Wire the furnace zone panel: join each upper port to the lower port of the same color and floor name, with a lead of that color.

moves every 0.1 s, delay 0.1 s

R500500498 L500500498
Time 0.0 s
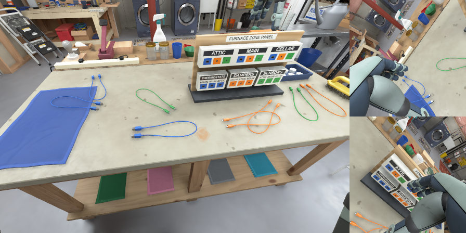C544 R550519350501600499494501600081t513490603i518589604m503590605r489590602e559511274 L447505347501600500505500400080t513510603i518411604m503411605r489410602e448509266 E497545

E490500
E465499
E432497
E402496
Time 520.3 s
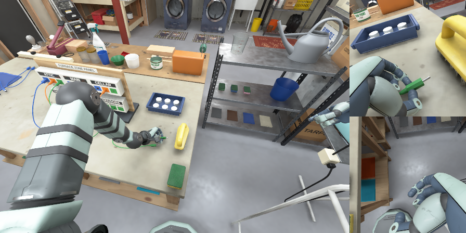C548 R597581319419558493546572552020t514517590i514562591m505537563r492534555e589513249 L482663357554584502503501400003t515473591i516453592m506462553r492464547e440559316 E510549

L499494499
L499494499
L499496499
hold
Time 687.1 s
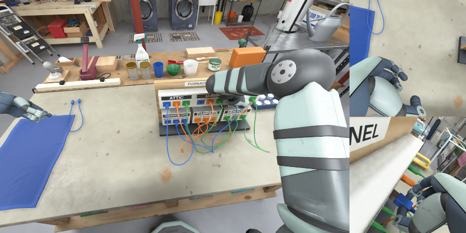C548 R568619373504593535600494505005t516526591i515549592m505538552r492536547e553536306 L405580322582556491544428446019t514483590i514438591m505464563r491466555e390528243 E493549

R502497500t502514492i503486491
R503499500t502516492i504484490
R504500500t502517491i504483489
R504502500
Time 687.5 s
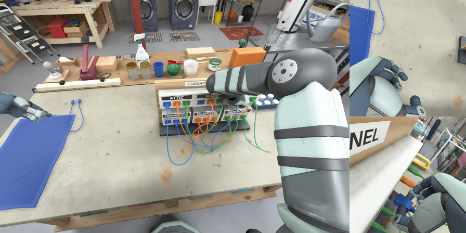C548 R569618374504593536600494506005t517526591i515549592m505538552r492536547e554535306 L405580322582556491544428446019t514483590i514438591m505464563r491466555e390528243 E493549

R503502500i504484489
hold
R501500499
hold
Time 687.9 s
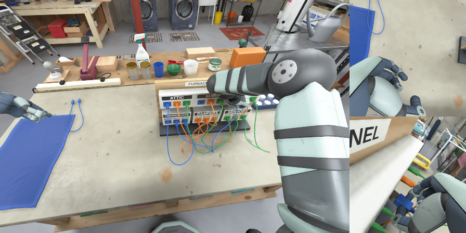C548 R569619374504593536600494506005t517526591i515549592m505538552r492536547e554536306 L405580322582556491543428446019t514483590i514438591m505464563r491466555e390528243 E493549

Rt501517491
Ri503485490
Rt501517490i504484489
hold
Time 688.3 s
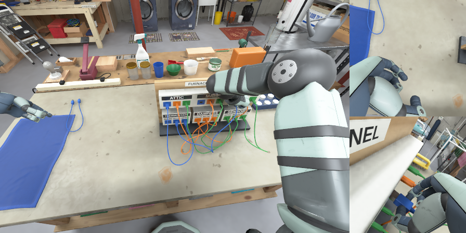C548 R569619374504593536600494506005t517526591i515549592m505538552r492536547e554536306 L405580322582556491543428446019t514483590i514438591m505464563r491466555e390528243 E493549

hold
R503500501499501500500t500516491i503485490
R505500501t501517491i504484489
R504500501
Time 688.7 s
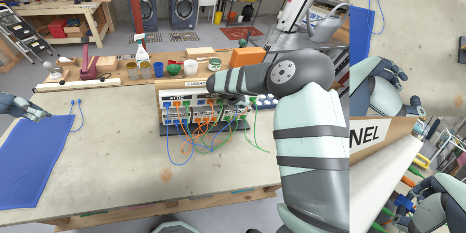C548 R569619374504594535600494505005t516526591i515549592m505538552r492536547e554536306 L405580322582556491543428446019t514483590i514438591m505464563r491466555e390528243 E493549

hold
hold
R503500501t503521487i505481485
R503500503499496501500t503527481i506476479
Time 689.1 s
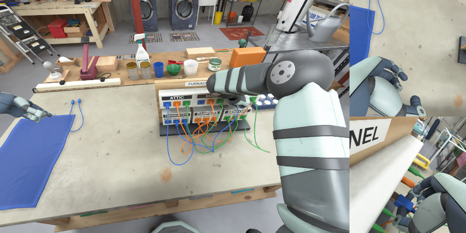C548 R570619374504594535600494505005t516526591i515549592m505538552r492536547e554536306 L405580322582556491543428446019t514483590i514438591m505464563r491466555e390528243 E493549

R504500504498494502500t504528480i507475478
R503500504499498502500t504529479i507474477
R501500503500502501500
R499500503500504500500
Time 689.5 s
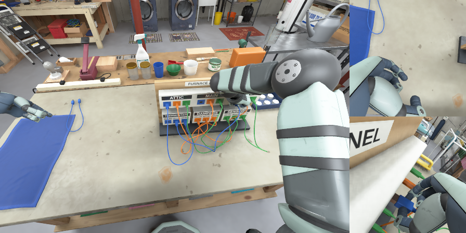C548 R570619375501594533600496509004t514527591i515549593m505538552r492536547e556536307 L405580322582556491544428446019t514483590i514438591m505464563r491466555e390528244 E493549

R499500504500505500500
R499500504500505500500
R500501503500505500500
R500500503
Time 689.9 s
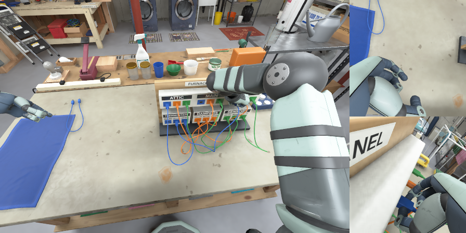C548 R570619376504594533600496502004t514527591i515550593m505538552r492536547e553538307 L405580322582556491543428446019t514483590i514438591m505464563r491466555e390528244 E493549

R500500503500502500500i507473475
R500501503
R500501503
R499500503
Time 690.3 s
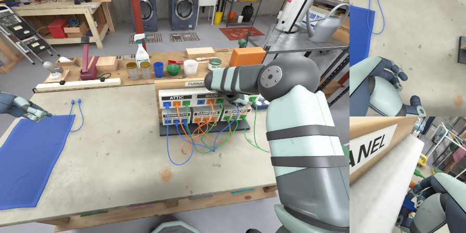C548 R569619376505594533600495499004t512527591i515550593m505538552r492536547e551539308 L405580322582556491544428446019t514483590i514438591m505464563r491466555e390528244 E493549

R499500504
R500499504
R501499505
hold
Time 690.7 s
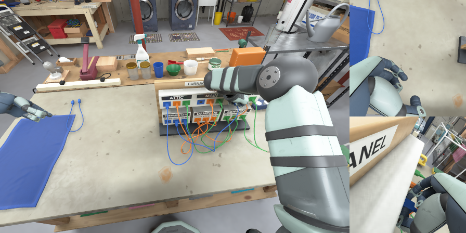C548 R569619377505594532600495499004t512528591i515550593m505538552r492536547e551539309 L405580322582556491544428446019t514483590i514438591m505464563r491466555e390528244 E493549

hold
hold
R502500501500500500500
hold
hold
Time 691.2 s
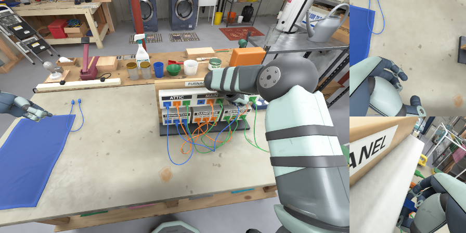C548 R569619377505594532600495499004t512528591i515550593m505538552r492536547e551539309 L405580323582556491543428446019t514483590i514438591m505464563r491466555e390528244 E493549

R502500500t507522486i506477482
Rt503508496i502491495
Rt500499500i500501500
R502500500
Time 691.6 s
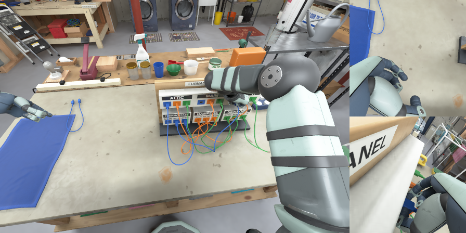C548 R570619376505595532600495499004t512527591i516550593m505538552r492536547e552539308 L405580322582556491543428446019t514483590i514438591m505464563r491466555e390528244 E493549

Rt500499500i499502500
Rt500499500
Rt500497500i499503500
Rt501494499i499506499m500499503r500499502
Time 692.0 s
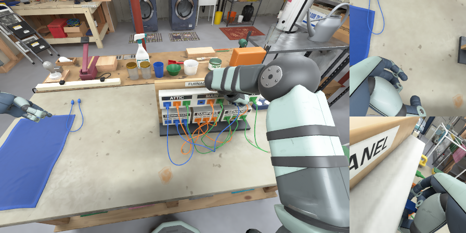C549 R570619376505594532600495499007t511525591i515552593m505538552r492536547e552539308 L405580322582556491543428446019t514483590i514438591m505464563r491466555e390528243 E493549

Rt502493500i500506499m500500505r500498505
Rt502497500i500504499m500500506r500498506
R501499498501500500500t502501500m500500505r500499505
R502500495505497501500i500501499m500500504r500500504
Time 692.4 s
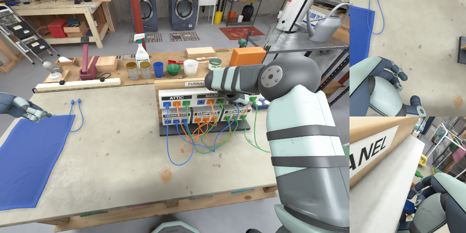C548 R570619376505594533600495499016t513519590i514557592m505537558r492534552e551539308 L405580322582556491543428446019t514483590i514438591m505464563r491466555e390528243 E493549

R503500492509493503500m500499503
R503500490511492504500m500500502
R502500490511493504500i499500500
R501500494507495503500m500500501
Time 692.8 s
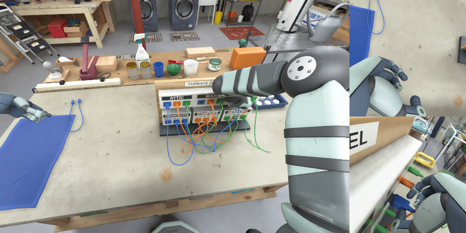C548 R570619373498589545600499508014t514521590i514558591m505537562r492534555e559534304 L405580322582556491543428446019t514483590i514438591m505464563r491466555e390528243 E493549

hold
R500500500
Rt500501500i500499500
Rt500505500i500495500
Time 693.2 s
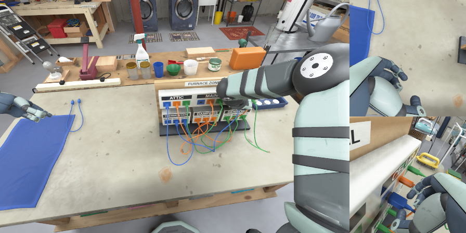C549 R570619373495587548599500511013t514521590i514558591m505536562r492534555e562532303 L405580322582556491543428446019t514483590i514438591m505464563r491466555e390528243 E493549

hold
Ri500495500
Rt500499500i501495500
Rt500497500i501495500
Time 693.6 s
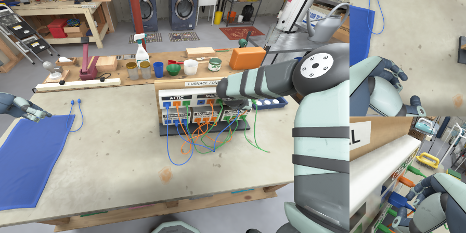C548 R570619373495587548599500511007t514525590i515552592m505536562r492534555e562532303 L405580322582556491544428446019t514483590i514438591m505464563r491466555e390528243 E493549

Ri501495500
Rt501505498i501496497
Rt502517493i503487491m500500498r500500498
Rt503526485i504480483m500500497
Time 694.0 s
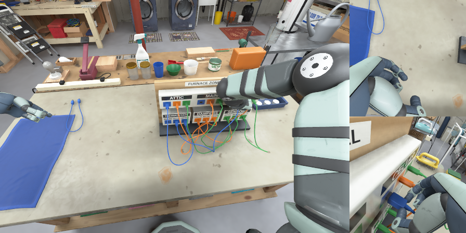C548 R570619373495587548599500511006t515524590i516548591m505536562r492534555e562532303 L405580322582556491543428446019t514483590i514438591m505464563r491466555e390528243 E493549

Rt504527483i506478481r500500497
Rt504528481i506476480m500500497
Ri506476479r500500498
Ri506475478m500500497r500500498
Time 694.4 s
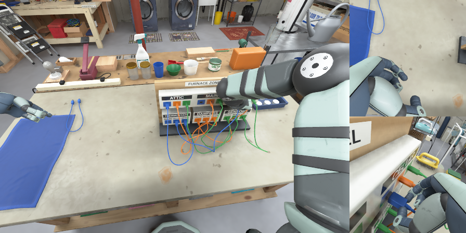C548 R570619373495587548599500511004t514526591i515549592m506537559r492534552e562532303 L405580322582556491543428446019t514483590i514438591m505464563r491466555e390528243 E493549

Rt504527480r500500498
hold
Rm500500498r500500498
hold
R501500502
R500500504m500501498r500501499
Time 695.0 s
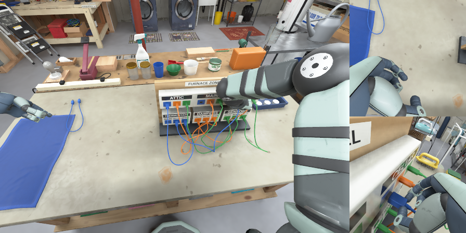C548 R570619373495587548599500511004t514527591i515549592m506537555r492534549e562532303 L405580322582556491543428446019t514483590i514438591m505464563r491466555e390528243 E493549

R499500505501503501500
R498500506501505501500
R497500507500506500500
R497500507500506500500r500501499
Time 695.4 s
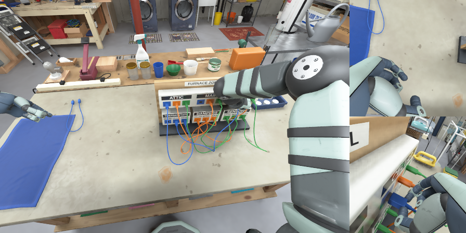C548 R569619374497588548600500505004t513527591i515550592m506538553r492535548e560533305 L405580323582556491544428446019t514483590i514438591m505464563r491466555e390528245 E493549

R496500508501506500500
R496500508501506500500
R497500508501504501500
R497500508501502501500
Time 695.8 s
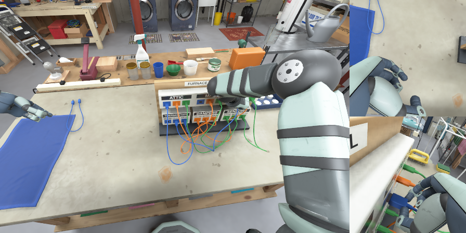C548 R569619375503588548600499495004t512528590i515550592m506538553r492536547e556536308 L405580323582556491544428446019t514483590i514438591m505464563r491466555e390528245 E493549

R497500508501501501500
R497501508
R497501506
R497498504
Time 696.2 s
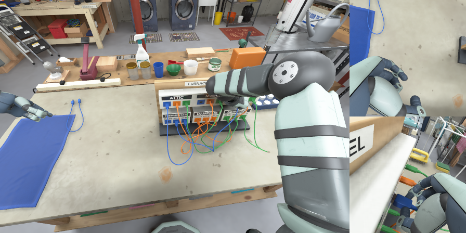C548 R569619376503588548600500493003t511528590i515551593m506538553r492536547e555537307 L405580323582556491544428446019t514483590i514438591m505464563r491466555e390528244 E493549

R498498505
R499498506
hold
hold
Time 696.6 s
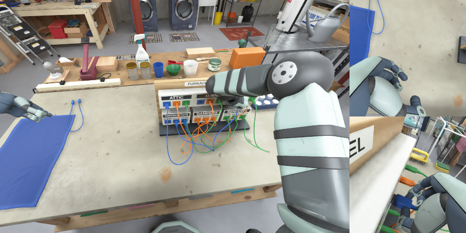C548 R568619376503588548600500493003t511529590i515551593m506538553r492536547e554537308 L405580323582556491544428446019t514483590i514438591m505464563r491466555e390528245 E493549

Rt508525482i507473475
hold
R501500501500500500500
R500500501
R500499503
R500499502
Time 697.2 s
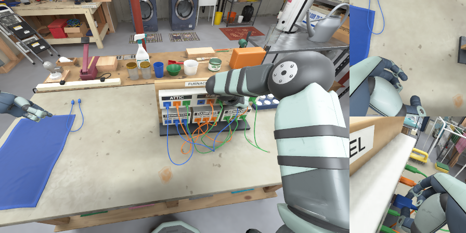C548 R569619375504588548600500493003t511529590i515551593m506538553r492536547e555537307 L405580322582556491543428446019t514483590i514438591m505464563r491466555e390528244 E493549

R501500501t506520488i505477483
Rt502507497i501491496
R501500501t500499500i500501500
hold
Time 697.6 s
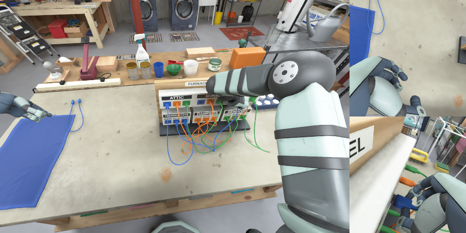C548 R569619375504588548600500493004t510528590i515551593m506538553r492536547e555537307 L405580322582556491544428446019t514483590i514438591m505464563r491466555e390528244 E493549

Ri500502500
Rt501499500
Rt501497500i500503500
Rt501493500i499506499m500499503r500499502
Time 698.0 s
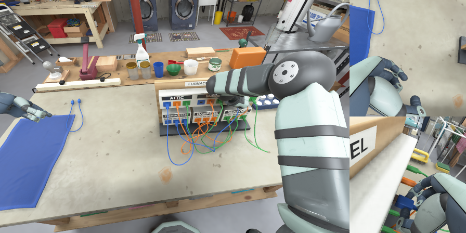C549 R569619375503588548600500493006t511526590i515553593m506538553r492536547e555537306 L405580322582556491543428446019t514483590i514438591m505464563r491466555e390528243 E493549

Rt502494501m500500505r500499504
Rt502497501i499503499m500500505r500499505
R501499498t502500500i500500499m500500505r500499505
R502499496500495500500m500499504r500499504
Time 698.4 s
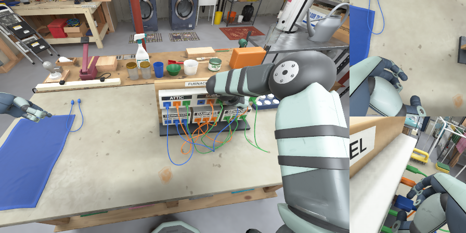C548 R569619375503588548600500493015t513521590i514558592m506537558r492535551e555537306 L405580322582556491543428446019t514483590i514438591m505464563r491466555e390528243 E493549

R503499493501490500500t501501500r500499503
R504499491501489501500m500500502r500500502
R503499491500490501500
R502500494500493500500
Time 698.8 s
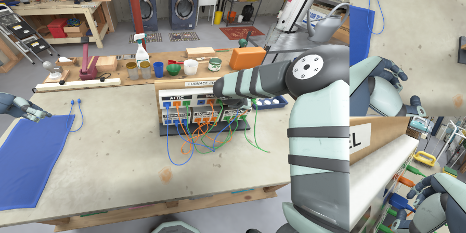C548 R569619373496587549600501507013t514522590i514558591m506536562r492534555e560533304 L405580322582556491543428446019t514483590i514438591m505464563r491466555e390528243 E493549

hold
R500500500
Rt500501500i500498500
Rt501504500i501495500
